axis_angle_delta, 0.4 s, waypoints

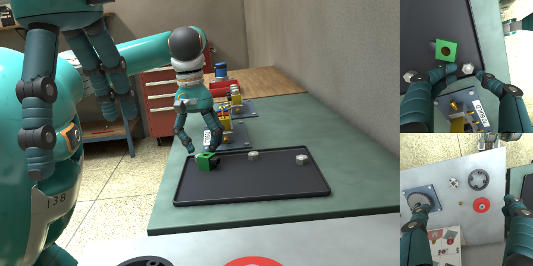R 408 -328 238, 0 0 -100, 0 100 0, 126, tips 0 -75 146, 12 74 147, -12 74 147. L 402 150 38, 1 0 -100, -96 26 -1, 32, tips 0 24 145, 12 -24 147, -12 -25 146. Base. Camera 574 -616 317, -20 93 -30, 98 17 -13

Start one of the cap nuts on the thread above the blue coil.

left position: 0.0 0.0 -1.5; rotation: 0.66 0.07 -0.75 0.4; gripper: 3.1; thumb: 0.0 0.0 0.0; index: 0.0 0.0 0.0; middle: 0.0 0.2 0.1
base: 0.0 0.0 0.0
